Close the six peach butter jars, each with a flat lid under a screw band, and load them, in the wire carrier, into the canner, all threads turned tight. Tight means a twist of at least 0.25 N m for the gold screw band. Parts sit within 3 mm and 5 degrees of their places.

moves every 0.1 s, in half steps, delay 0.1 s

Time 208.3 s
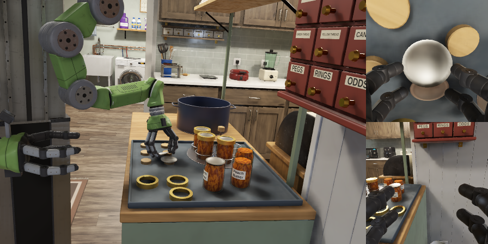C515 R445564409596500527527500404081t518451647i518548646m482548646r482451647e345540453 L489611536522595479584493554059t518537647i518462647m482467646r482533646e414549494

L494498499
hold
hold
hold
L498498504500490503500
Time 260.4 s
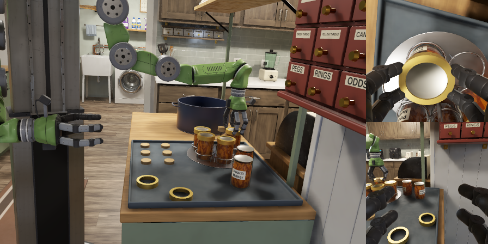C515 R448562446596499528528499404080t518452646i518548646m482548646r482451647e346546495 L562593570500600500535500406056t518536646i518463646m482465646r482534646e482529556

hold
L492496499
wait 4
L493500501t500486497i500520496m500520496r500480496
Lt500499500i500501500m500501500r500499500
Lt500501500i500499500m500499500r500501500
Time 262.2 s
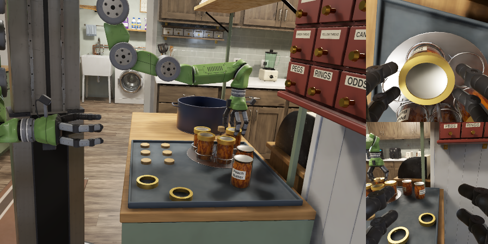C515 R448562446596499528528499404080t518452646i518548646m482548646r482451647e346546495 L562593570500600500535500406073t519544646i518455646m482456647r482544646e482529555

L477462488500484500500
L458446465500460500500
L439448442500438500500
L422468424498422501500
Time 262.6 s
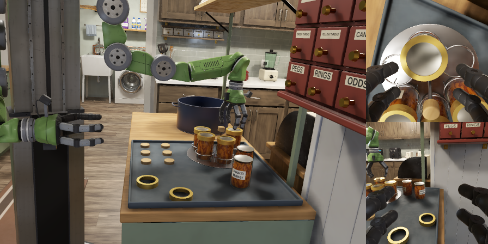C515 R448562446596499528528499404080t518452646i518548646m482548646r482451647e346546495 L555583563501600500558499419072t519544646i518456646m482456647r482544646e474530552

L414490415500414503500
L412506412500414503500
L413514413498416504500
L412518415497416503500
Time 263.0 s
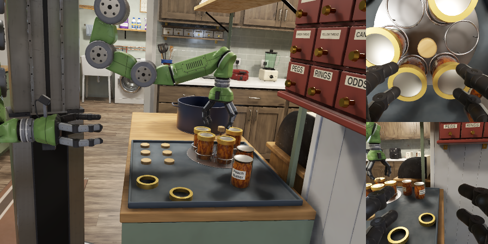C515 R448562446596499528528499404080t518452646i518548646m482548646r482451647e346546494 L538582544501600501595499469072t519544646i518456646m482456647r482544646e458537545

L413520413498418501500
L412520412500422503500
L412522412498424504500
L413528413497428503500
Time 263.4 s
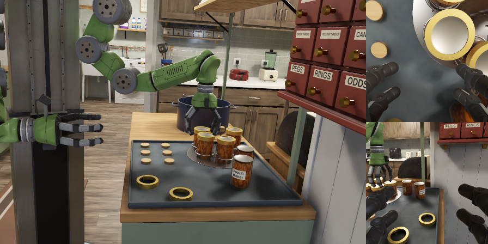C515 R448562446596499528528499404080t518452646i518548646m482548646r482451647e346546495 L522585528501600501598499521072t519544646i518456646m482456647r482544646e447543542

L416534417498432501500
L417542418498434501500
L417544418498436501500
L417544418498440501500
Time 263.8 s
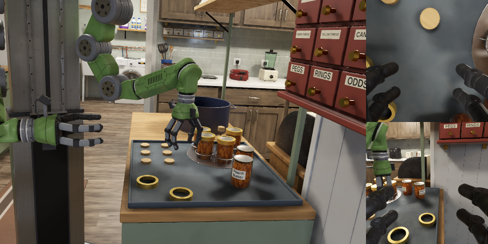C515 R448562446596499528528499404080t518452646i518548646m482548646r482451647e346546495 L503594508501600501571499570072t519544646i518456646m482456647r482544646e434552543

L417546418497442503500
L417544418497442503500
L421540423498446501500
L433536434498454501500
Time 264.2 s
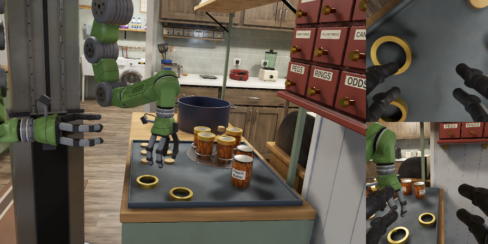C515 R448562446596499528528499404080t518452646i518548646m482548646r482451647e346546495 L488602493500600501540499591072t519544646i518456646m482456647r482544646e431557545

L448528450498464501500
L465518467498476501500
L478510482497486500500
hold
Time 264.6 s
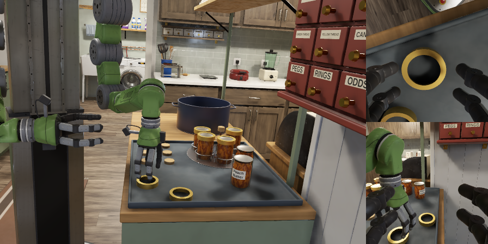C515 R448562446596499528528499404080t518452646i518548646m482548646r482451647e346546495 L480607483500600501518499598072t519544646i518456646m482456647r482544646e431560544

L494502499498500501500
hold
R494502499
L497514500
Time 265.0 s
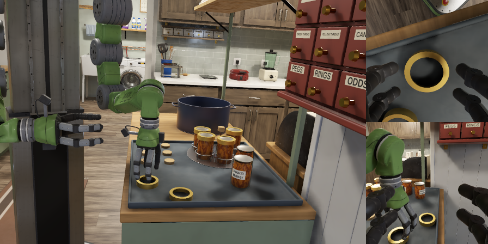C515 R448562446596499528528499404080t518452646i518548646m482548646r482451647e346546495 L479607483499600500517500599072t519544646i518456646m482456647r482544646e431560544

L499538498
L499546498499500498500
L497530500
L496514501
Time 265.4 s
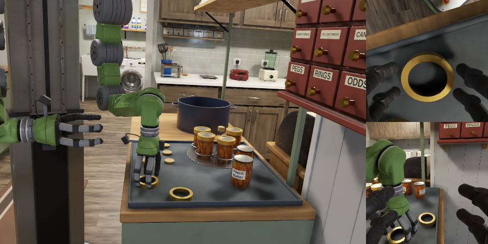C515 R448563446596499528528499404080t518452646i518548646m482548646r482451647e346546495 L480614482500600500517500599072t519544646i518456646m482456647r482544646e431561545

hold
L496504501
L496502501
hold
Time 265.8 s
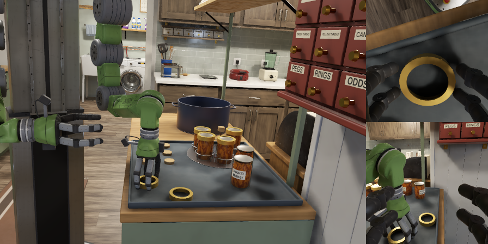C515 R448563446596499528528499404080t518452646i518548646m482548646r482451647e346546495 L479615482500600500517500599072t519544646i518456646m482456647r482544646e431561545

hold
Lt500495500i500505500m500505500r500495500
hold
Lt500495500i500505500m500505500r500495500
Lt500495500i500505500m500505500r500495500
